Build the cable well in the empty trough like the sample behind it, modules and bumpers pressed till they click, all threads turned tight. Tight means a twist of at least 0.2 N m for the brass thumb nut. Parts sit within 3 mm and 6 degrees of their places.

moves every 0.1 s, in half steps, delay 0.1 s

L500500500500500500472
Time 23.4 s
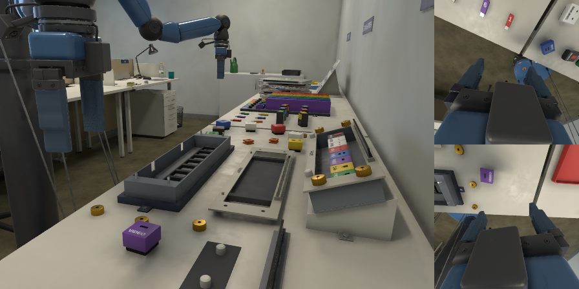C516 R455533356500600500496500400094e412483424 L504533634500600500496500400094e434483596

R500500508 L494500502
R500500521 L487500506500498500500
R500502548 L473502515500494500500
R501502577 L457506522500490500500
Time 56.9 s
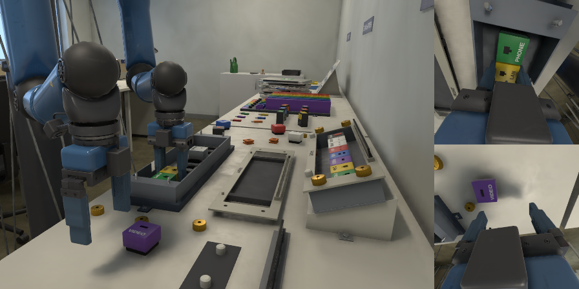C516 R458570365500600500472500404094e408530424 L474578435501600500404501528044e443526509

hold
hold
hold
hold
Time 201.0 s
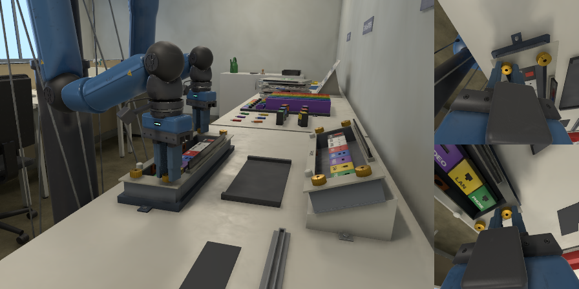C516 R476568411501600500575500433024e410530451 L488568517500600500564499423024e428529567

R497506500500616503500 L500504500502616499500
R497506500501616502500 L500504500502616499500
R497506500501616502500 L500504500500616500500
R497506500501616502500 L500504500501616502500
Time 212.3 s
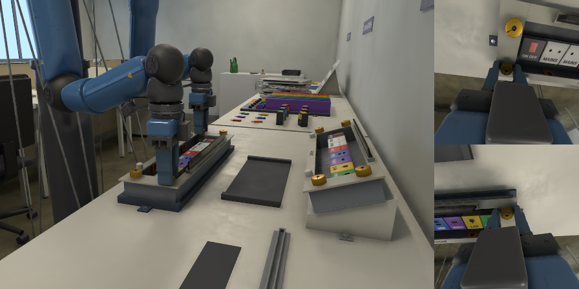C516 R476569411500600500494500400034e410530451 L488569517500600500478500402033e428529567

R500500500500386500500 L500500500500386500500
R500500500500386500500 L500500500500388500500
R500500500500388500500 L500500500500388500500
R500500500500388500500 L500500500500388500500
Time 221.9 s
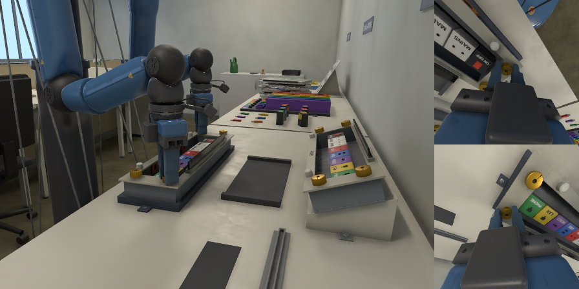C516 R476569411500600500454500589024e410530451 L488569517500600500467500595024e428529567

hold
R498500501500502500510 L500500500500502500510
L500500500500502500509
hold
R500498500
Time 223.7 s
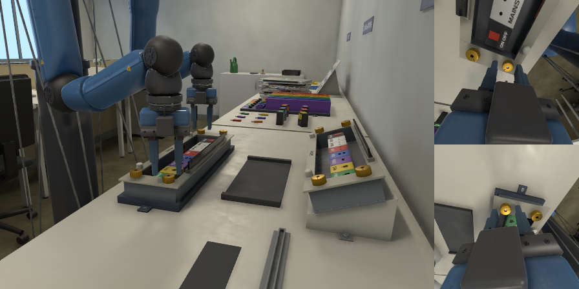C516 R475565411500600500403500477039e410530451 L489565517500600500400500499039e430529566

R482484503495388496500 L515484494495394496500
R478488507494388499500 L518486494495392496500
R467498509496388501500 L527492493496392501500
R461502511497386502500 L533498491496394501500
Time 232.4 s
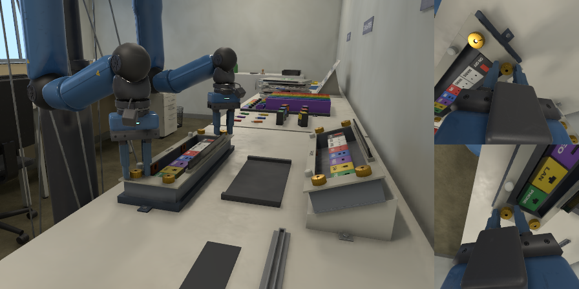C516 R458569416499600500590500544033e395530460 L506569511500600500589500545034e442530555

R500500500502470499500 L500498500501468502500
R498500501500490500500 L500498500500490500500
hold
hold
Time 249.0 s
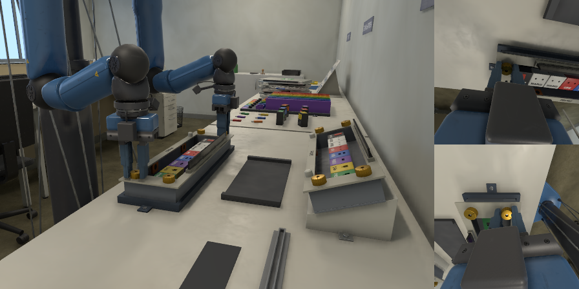C516 R458569416500600500400500510023e394530461 L506569512500600500469500405024e442530555

R501498502500590500500 L500498500500616500500
R501500502500580500500 L500498500500614500500
R500500500500570500500 L500498500500614500500
R499500498500556500500 L500498500500616500500
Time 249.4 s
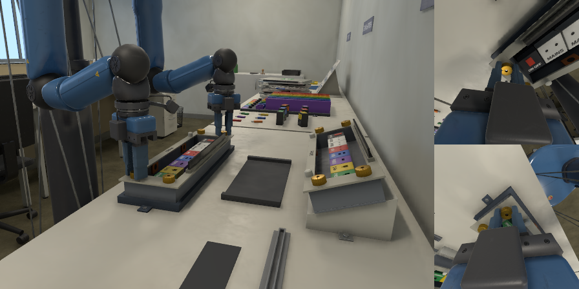C516 R458569416500600500434500575024e394530461 L506569512500600500403500474024e442530555

R499500498500544500500 L500498500498614501500
R500500500500530500500 L500498500498602501500
R500500500500520500500 L500498500500590500500
R500500500500512500500 L500498500500580500500
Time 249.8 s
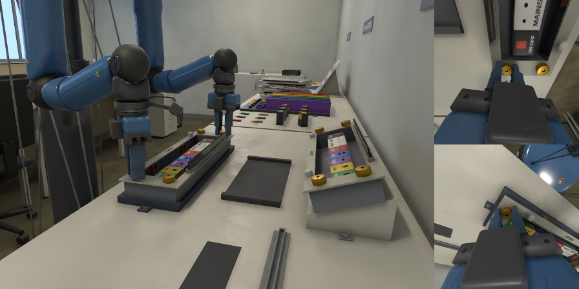C516 R458569416500600500457500590024e394530461 L506569512500600500415500552024e442530555

L500498500500570500500
L500498500500556500500
L500498500500544500500
L500498500500532500500
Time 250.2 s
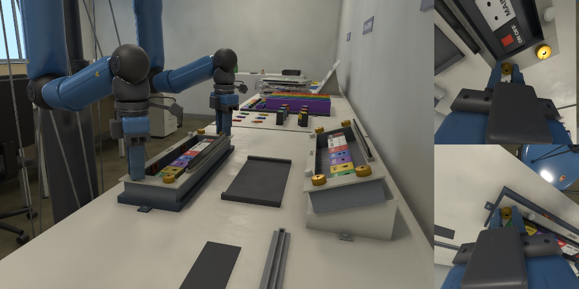C516 R458569416500600500460500592024e395530461 L506569512500600500449500586024e442530555

L500498500500520500500
L500498500500510500500
hold
hold
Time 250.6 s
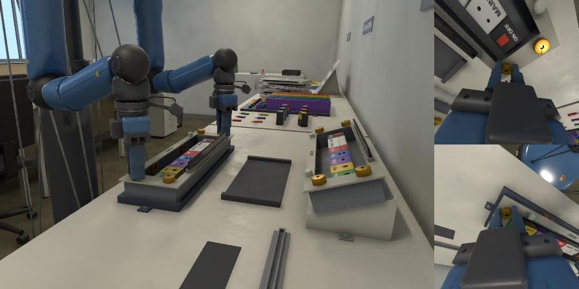C516 R458569416500600500460500592024e394530461 L506569512500600500459500591023e442530555

R500500500500502500510 L499498498500504500510
hold
L500498500500502500500
hold
hold
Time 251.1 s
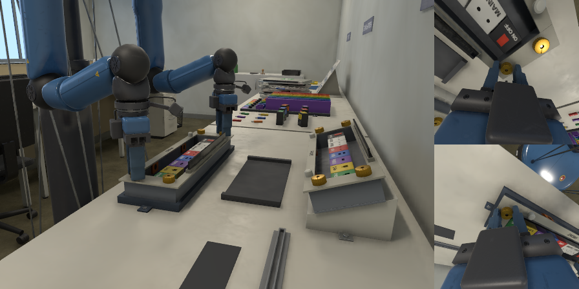C516 R458569416500600500460500592034e395530461 L506569512500600500460500592033e442530555

hold
R500492500500502500506 L498494501500500500507
R500480500 L498484501
R498462491496492495500 L502472506499494498500
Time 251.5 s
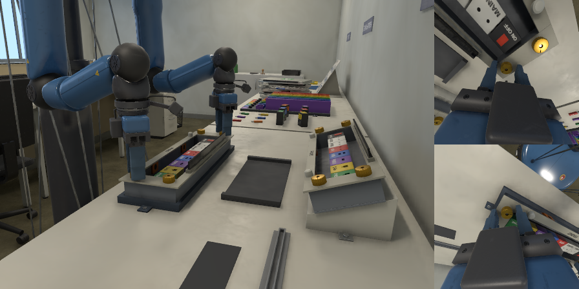C516 R458568416500600500461500592040e395530461 L506568512500600500460500592040e442530555

R499444478492480489500 L506462518495484494500
R495434459485462486500 L512470541495464494500
R490428435475440486500 L517490567499440498500
R488434429471432491500 L521504586500424503500
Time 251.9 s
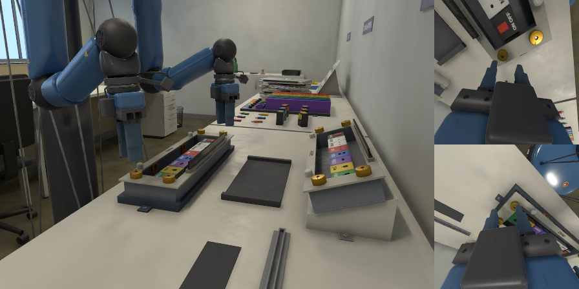C516 R457556409510599492442512581040e396530461 L508562518504600498442504581040e441530556

R490444435473440497500 L524508594501416504500
R493458450480456500500 L524508597501414504500
R496474468486472501500 L524508597502414503500
R497486482491484502500 L524510597502414503500
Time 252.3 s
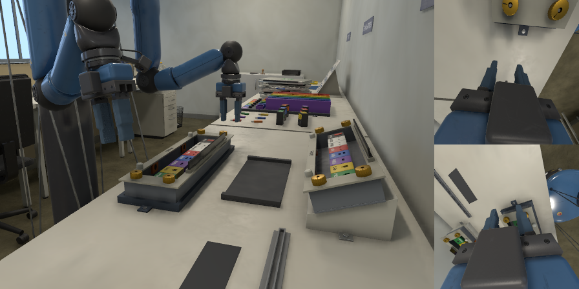C516 R455545397518597481417525551040e399530459 L513563536502600499408502538040e439530557

R498494494496494501500 L523508592501418502500
R500498500 L520506582501428502500
L517506567501440502500
L513506548503456500500
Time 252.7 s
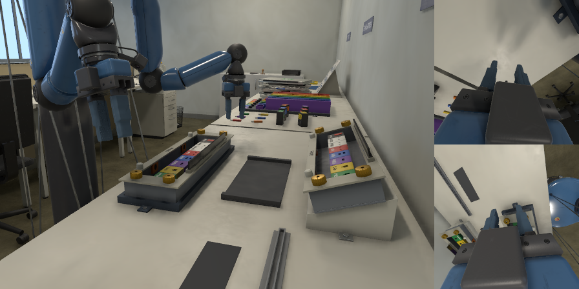C516 R455543395519596478414527543040e400530458 L518565556500600499403500478040e441530556

L507502530503474500500
L503500515502486499500
L502500506
hold
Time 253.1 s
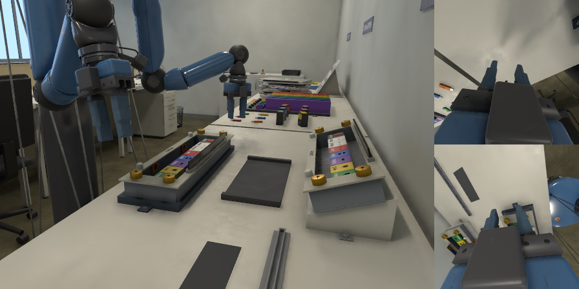C516 R455543395519596478414527543040e400530458 L519566564500600500411500455040e443530556

hold
hold
hold
hold
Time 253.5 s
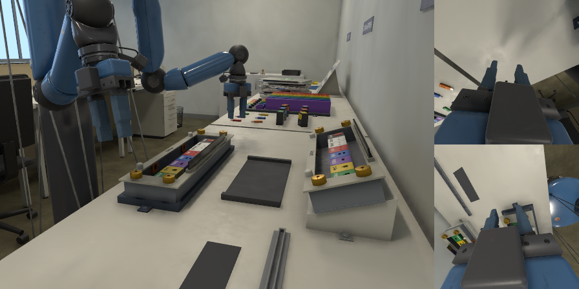C516 R455543395519596478414527544040e400530458 L519566564500600500411501455040e443530556

L500500500
hold
hold
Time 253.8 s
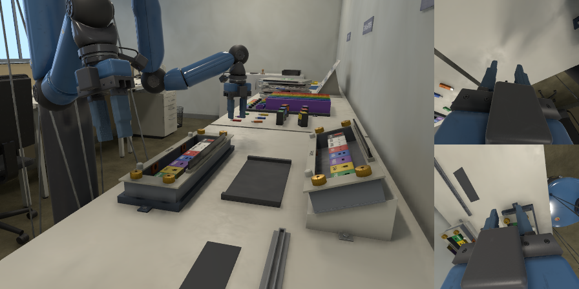C516 R455543395519596478414527544040e400530458 L520566564500600500411501455040e443530556

hold
hold
hold
hold
L500500500
done
